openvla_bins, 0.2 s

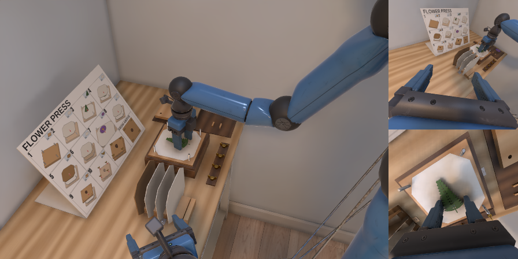R -39 39 1237, 1 72 69, 58 -57 59, 50. L -85 218 761, -38 -17 91, 89 -32 32, 94. Base. Camera 1757, 0 -72 -69

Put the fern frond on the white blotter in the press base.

128 129 130 128 128 128 165 128 128 128 128 128 128 255 128 128 128
